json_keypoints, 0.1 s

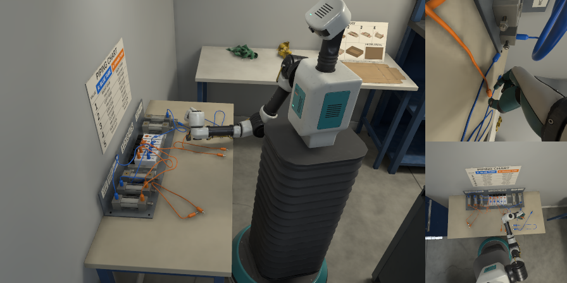R 378 -458 884, -57 -52 -63, 68 -74 0, 14, tips 15 26 125, 15 67 126, 6 43 74, -10 40 66, -22 39 59. Base. Camera 607 956 1864, -17 -77 -61, -98 20 2
{"arm": {"points": [447.0, -395.7, 960.1, 366.9, -445.8, 884.2, 389.9, -470.8, 884.1], "thumb": [15.0, 26.4, 124.5], "index": [14.9, 67.3, 125.5], "middle": [6.1, 43.2, 74.3], "ring": [-9.7, 40.1, 65.8], "little": [-21.7, 39.5, 59.3]}, "base": [0.0, 0.0, 0.000]}

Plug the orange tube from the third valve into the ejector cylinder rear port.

{"arm": {"points": [449.0, -393.6, 955.2, 367.0, -446.0, 882.9, 389.6, -470.5, 882.8], "thumb": [15.0, 26.6, 124.5], "index": [14.7, 66.8, 125.5], "middle": [5.7, 43.7, 74.1], "ring": [-9.7, 40.1, 65.3], "little": [-21.3, 39.5, 58.9]}, "base": [0.0, 0.2, 0.000]}
